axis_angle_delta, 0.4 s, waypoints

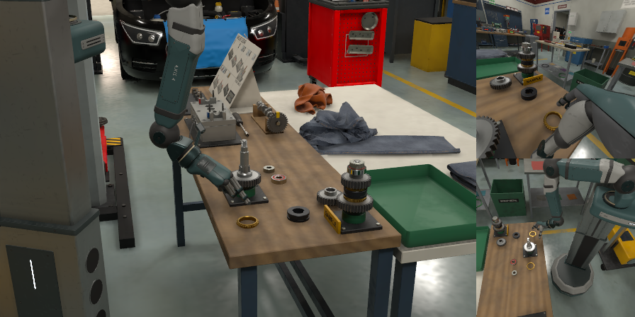R 107 -438 72, 45 -30 -84, -56 -83 0, 66, tips 15 -8 124, 14 101 125, 6 44 71. Base. Camera -1202 -833 698, 90 26 -36, 27 -96 -2

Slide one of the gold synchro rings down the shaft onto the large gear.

position: -5.4 -1.7 0.2; rotation: 0.16 0.28 -0.95 5.5; gripper: 6.4; thumb: 0.0 0.0 0.0; index: 0.1 0.1 -0.1; middle: 0.0 0.0 0.3
base: 0.0 0.0 0.0
